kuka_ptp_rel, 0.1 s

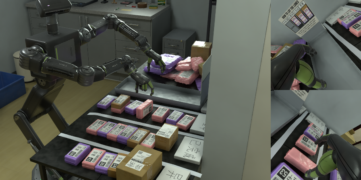R joints 72 -19 -86 62 30 -81 79, 503 219 151, 7 1 -100, 99 9 7, 84, tips 15 -3 124, 24 96 125, 7 96 125, -10 40 66, -22 40 59. L joints 29 96 -45 108 68 -36 33, 440 485 183, 8 1 -100, -99 -8 -8, 85, tips 15 3 124, 24 -96 125, 6 -97 125, -10 -40 66, -22 -39 59. Torso joints 413. Base. Camera 1403 -1342 1073, -47 76 -45, 86 52 -2

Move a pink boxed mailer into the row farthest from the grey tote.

R: PTP_REL {A1 -0.94, A2 -0.65, A3 -0.36, A4 -1.76, A5 -0.57, A6 0.45, A7 0.60}
R: GRIP(71.2)
R: SET_thumb({thumb_x 0.0, thumb_y -3.0, thumb_z 0.1})
R: SET_index({index_x 0.0, index_y 2.3, index_z 0.1})
R: SET_middle({middle_x 0.0, middle_y 2.9, middle_z 0.0})
L: GRIP(84.5)
